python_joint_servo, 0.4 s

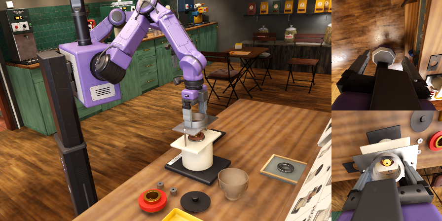R joints 139 -3 -68 123 67 -63 -9, 263 -540 210, 0 0 -100, -94 -34 0, 88. L joints 130 -7 29 64 5 -82 55, 586 35 254, 0 0 -100, 0 -100 0, 94. Torso joints 773. Base. Camera -288 -1295 633, 46 81 -38, 85 -52 -8
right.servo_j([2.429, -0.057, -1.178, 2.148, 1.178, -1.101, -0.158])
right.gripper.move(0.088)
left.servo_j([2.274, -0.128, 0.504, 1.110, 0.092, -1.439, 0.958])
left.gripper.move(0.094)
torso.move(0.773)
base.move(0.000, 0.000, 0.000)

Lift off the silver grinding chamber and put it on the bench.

right.servo_j([2.460, -0.089, -1.211, 2.138, 1.143, -1.161, -0.107])
right.gripper.move(0.077)
left.servo_j([2.275, -0.127, 0.504, 1.112, 0.091, -1.437, 0.957])
